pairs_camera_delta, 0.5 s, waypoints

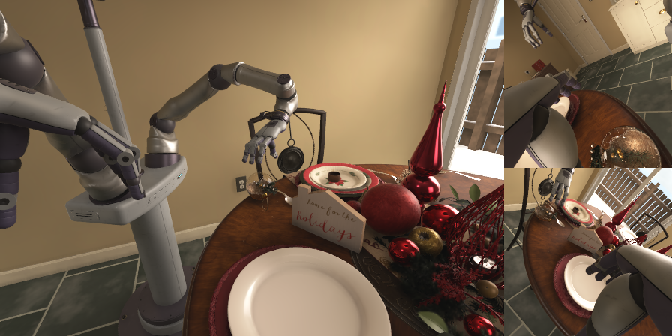R -211 35 285, 5 92 38, 83 -25 49, 106, tips 16 -12 136, 28 115 137, 5 116 138, -18 116 134. L 38 -16 803, -6 98 18, 52 -13 85, 106, tips 16 41 116, 32 -145 114, 6 -146 115, -21 -145 111. Camera 439, -6 -92 -39

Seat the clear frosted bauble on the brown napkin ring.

R: position x=+0 y=+0 z=+0 thumb thumb_x=+0 thumb_y=+0 thumb_z=+0 index index_x=+0 index_y=+0 index_z=+0 | L: position x=-13 y=+49 z=+32 thumb thumb_x=+1 thumb_y=-17 thumb_z=+13 index index_x=-2 index_y=+20 index_z=+18 middle middle_x=+0 middle_y=+16 middle_z=+14 ring ring_x=+2 ring_y=+16 ring_z=+14
